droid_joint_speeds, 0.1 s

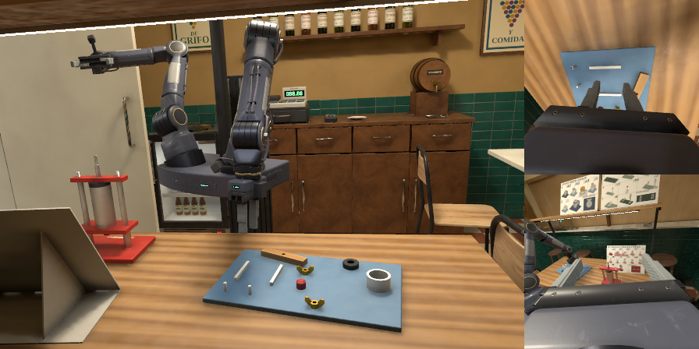R joints -2 -32 -43 103 50 87 89, 271 -354 559, 70 71 -7, 71 -71 -3, 110. L joints 21 29 -13 101 -14 34 73, 435 435 124, 13 2 -99, -99 -10 -13, 42. Torso joints 572. Base. Camera 1171 990 491, -80 -55 -25, -55 83 -5

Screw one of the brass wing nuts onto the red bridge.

[0.00, 0.00, 0.00, 0.00, 0.00, 0.00, 0.00, 0.00, 0.63, 0.28, 0.15, -0.61, 0.15, 0.46, -0.84, 0.62, 0.000, 0.000, 0.000, 0.00]
